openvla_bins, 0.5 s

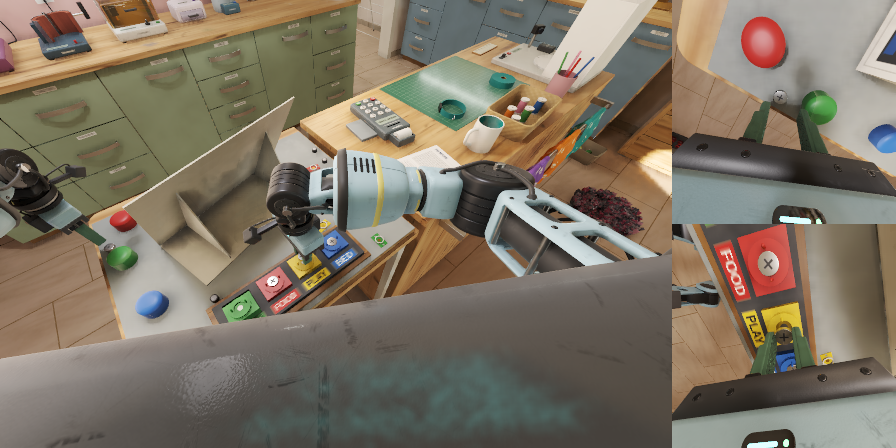R -76 69 582, -1 59 81, -64 -63 45, 23. L -586 28 612, 1 58 81, 86 41 -31, 39. Base. Head -9 54. Camera 597, 0 -59 -81

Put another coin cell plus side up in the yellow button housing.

128 128 128 128 128 128 34 126 132 136 128 128 128 90 128 128 128 128 128
